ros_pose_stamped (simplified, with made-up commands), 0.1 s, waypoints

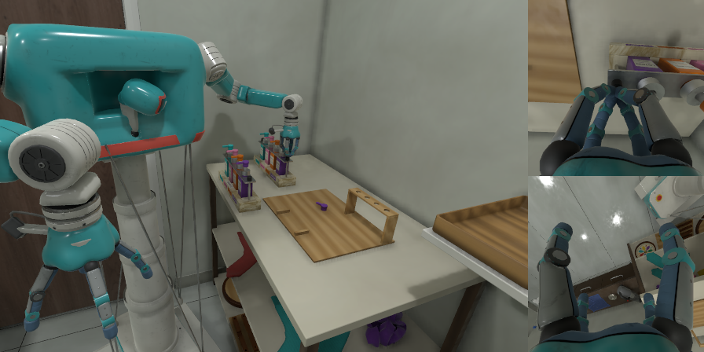R 485 -202 215, 0 0 -100, 0 100 0, 126, tips 0 -73 123, 72 0 123, 0 72 123, -72 0 123. L 69 625 148, 0 0 -100, -88 -48 0, 0, tips 0 6 123, 8 0 123, 0 -6 124, -7 0 124. Base. Camera 867 -232 542, -68 62 -40, 66 75 4
right_pose: {position: {x: 0.4849, y: -0.2020, z: 0.2147}, orientation: {x: 0.000, y: -1.000, z: 0.000, w: 0.001}}
right_gripper: {position: 0.1261}
right_thumb: {thumb_x: 0.0000, thumb_y: -0.0726, thumb_z: 0.1232}
right_index: {index_x: 0.0724, index_y: 0.0000, index_z: 0.1233}
right_middle: {middle_x: 0.0000, middle_y: 0.0725, middle_z: 0.1232}
right_ring: {ring_x: -0.0724, ring_y: 0.0000, ring_z: 0.1233}
left_pose: {position: {x: 0.0690, y: 0.6248, z: 0.1485}, orientation: {x: -0.861, y: 0.509, z: 0.000, w: 0.003}}
left_gripper: {position: 0.0000}
left_thumb: {thumb_x: 0.0000, thumb_y: 0.0061, thumb_z: 0.1228}
left_index: {index_x: 0.0077, index_y: 0.0000, index_z: 0.1231}
left_middle: {middle_x: 0.0000, middle_y: -0.0057, middle_z: 0.1241}
left_ring: {ring_x: -0.0074, ring_y: 0.0000, ring_z: 0.1241}
base: {forward: 0.0000, left: 0.0000, turn_left: 0.000}

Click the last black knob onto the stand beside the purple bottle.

right_pose: {position: {x: 0.4852, y: -0.2017, z: 0.2138}, orientation: {x: 0.000, y: -1.000, z: 0.000, w: 0.001}}
right_thumb: {thumb_x: 0.0000, thumb_y: -0.0725, thumb_z: 0.1232}
right_index: {index_x: 0.0723, index_y: 0.0000, index_z: 0.1233}
right_middle: {middle_x: 0.0000, middle_y: 0.0723, middle_z: 0.1233}
right_ring: {ring_x: -0.0723, ring_y: 0.0000, ring_z: 0.1233}
left_pose: {position: {x: 0.0686, y: 0.6246, z: 0.1558}, orientation: {x: -0.861, y: 0.509, z: 0.002, w: 0.001}}
left_gripper: {position: 0.0003}
left_thumb: {thumb_x: 0.0000, thumb_y: -0.0009, thumb_z: 0.1198}
left_index: {index_x: -0.0021, index_y: 0.0000, index_z: 0.1181}
left_middle: {middle_x: 0.0000, middle_y: 0.0063, middle_z: 0.1171}
left_ring: {ring_x: 0.0046, ring_y: 0.0000, ring_z: 0.1171}
base: {forward: 0.0001, left: 0.0001, turn_left: 0.000}
